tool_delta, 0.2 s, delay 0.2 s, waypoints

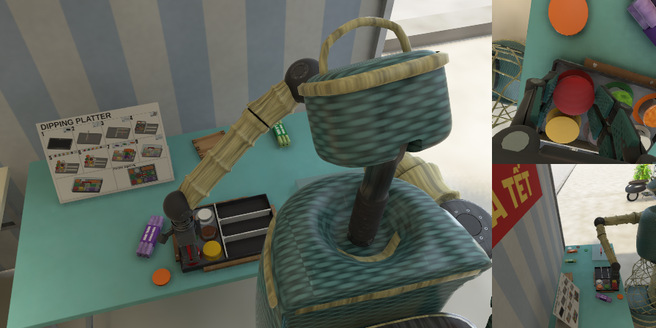R -214 1177 711, 0 100 0, -23 0 97, 54. Base. Camera 2039, -2 74 67, 100 3 0

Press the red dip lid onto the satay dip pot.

R500499520500500500491 B500500500
